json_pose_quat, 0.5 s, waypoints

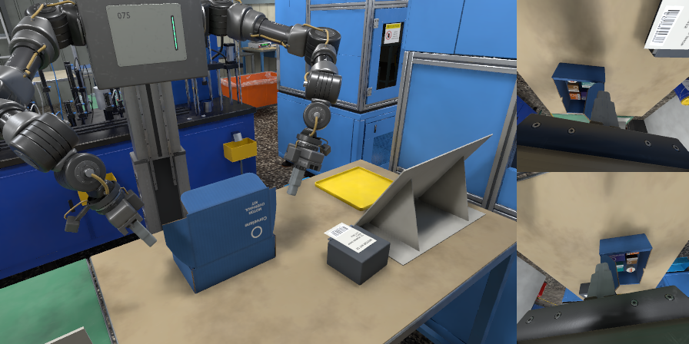R 619 -161 184, 4 45 -89, -99 -12 -11, 0. L 591 226 183, 11 -44 -89, 99 2 11, 0. Base. Camera 1286 -211 633, -81 39 -43, 45 89 -4
{"right": {"position": [0.619, -0.161, 0.184], "rotation": [0.191, -0.736, 0.635, 0.135], "gripper": 0.000}, "left": {"position": [0.591, 0.226, 0.183], "rotation": [0.199, 0.691, 0.685, -0.117], "gripper": 0.000}, "base": [0.000, 0.000, 0.000]}

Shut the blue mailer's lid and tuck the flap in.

{"right": {"position": [0.618, -0.161, 0.185], "rotation": [0.191, -0.736, 0.636, 0.133]}, "left": {"position": [0.590, 0.226, 0.184], "rotation": [0.200, 0.690, 0.686, -0.115]}}
